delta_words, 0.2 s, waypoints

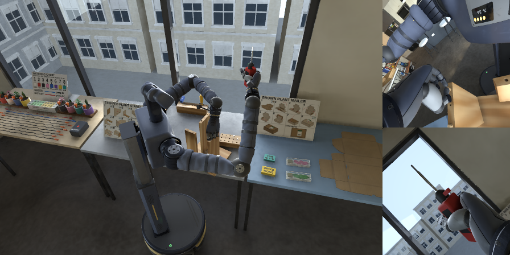R 225 693 1183, -49 -7 87, 85 -28 45, 0, tips 24 33 125, 21 47 113, 6 33 95, -8 32 95, -26 44 104. L 32 1097 1093, -1 100 -4, 27 4 96, 0, tips 17 -38 106, 19 -55 109, 7 -45 63, -11 -43 56, -22 -42 51. Base. Camera 2225, -5 67 74, 100 8 0

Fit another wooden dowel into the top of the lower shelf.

R up 1 near 1 tipaway 0t496520495i498485491m501493483r502493490l509492494 L left 1 down 11 tipaway 1 open 1t505471476i508529473m500500500r500500500l500500500 B499500500
